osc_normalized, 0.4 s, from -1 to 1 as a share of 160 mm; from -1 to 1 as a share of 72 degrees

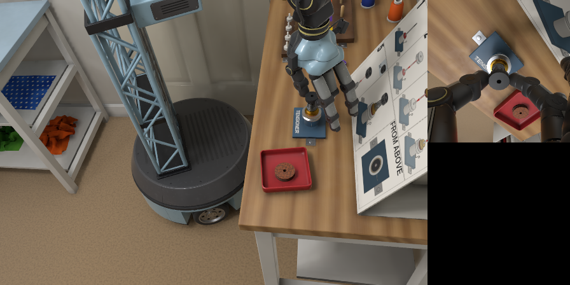R 340 -566 102, 1 0 -100, 39 -92 0, 26, tips 0 -26 176, 30 95 176, 0 24 178, -30 99 175. Camera 74 -1185 767, 1 65 -76, 96 -22 -17

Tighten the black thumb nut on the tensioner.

[0.000, -0.002, 0.000, 0.000, -0.003, -0.594, 0.85, 0.000, 0.000, 0.000, 0.000, 0.000, 0.000, 0.000, 0.000, 0.000, 0.000, 0.000, 0.000]
